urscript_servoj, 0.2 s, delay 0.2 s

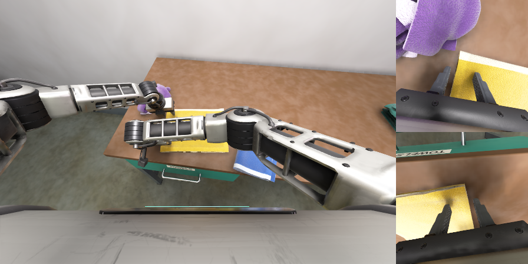R joints 57 -18 -98 65 -140 86 90, 377 151 827, 35 -10 -93, 0 99 -11, 46. L joints 69 33 -99 82 -121 52 62, 539 151 828, 35 -10 -93, 0 -99 10, 47. Torso joints 480. Base. Head 0 58. Camera 109 0 1338, 53 0 -85, 0 -100 0
servoj([0.9950, -0.3212, -1.7127, 1.1379, -2.4488, 1.5016, 1.5655]) # right
rq_move(148) # right
servoj([1.2055, 0.5828, -1.7283, 1.4238, -2.1176, 0.9006, 1.0811]) # left
rq_move(147) # left
set_torso([0.480])
set_base([0.000, 0.000, 0.0000])
set_head([-0.0008, 1.0111])

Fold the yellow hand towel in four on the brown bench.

servoj([0.9914, -0.3224, -1.7156, 1.1307, -2.4506, 1.4954, 1.5643]) # right
servoj([1.1970, 0.5777, -1.7293, 1.4122, -2.1219, 0.8922, 1.0794]) # left
set_base([0.000, 0.000, 0.0001])
set_head([-0.0024, 1.0099])
